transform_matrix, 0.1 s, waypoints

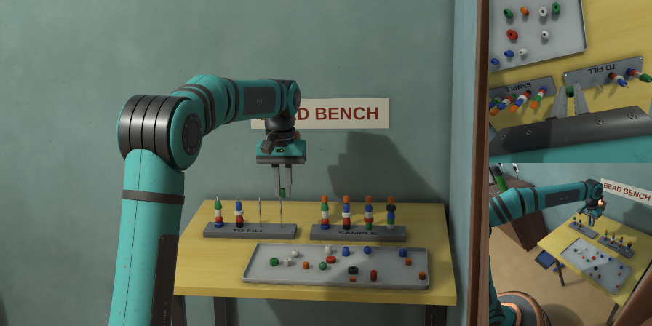R 713 -383 121, -1 0 -100, 31 95 0, 13. Camera -1025 -99 757, 95 -11 -30, -13 -99 -5
matrix: -0.952 0.306 -0.007 0.713 0.306 0.952 -0.002 -0.383 0.006 -0.004 -1.000 0.121; gripper: 0.013

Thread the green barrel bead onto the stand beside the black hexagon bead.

matrix: -0.952 0.306 -0.002 0.756 0.306 0.952 0.000 -0.338 0.002 -0.001 -1.000 0.121; gripper: 0.010
